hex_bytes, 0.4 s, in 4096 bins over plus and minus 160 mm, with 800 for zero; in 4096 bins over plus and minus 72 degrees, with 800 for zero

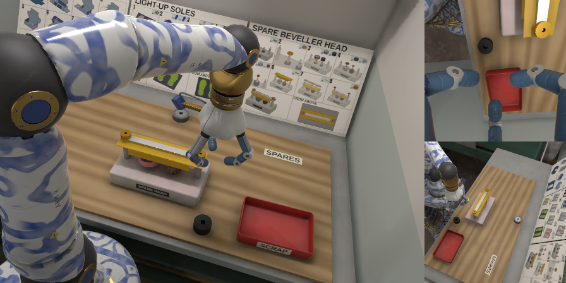R 69 497 487, 0 100 0, 76 0 65, 40, tips 0 -29 134, 24 14 132, -24 14 132. Base. Camera 721, 9 67 73, 99 -13 0

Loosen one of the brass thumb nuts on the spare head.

9A38B98D87FB800BA8B618007C37E285D82D8337A382D833800800800
